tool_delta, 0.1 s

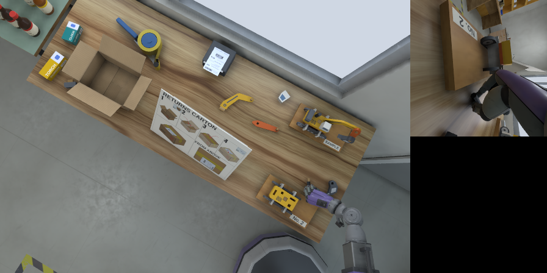R 484 1403 -91, 2 82 57, -100 0 2, 0, tips 13 38 122, 16 62 122, 6 34 82, -8 30 72, -17 31 63. Base. Camera 1416, 1 99 10, 100 -1 0

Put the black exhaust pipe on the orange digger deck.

R500500500t504512495i502489497m501499496r500499495l501500495 B500500500
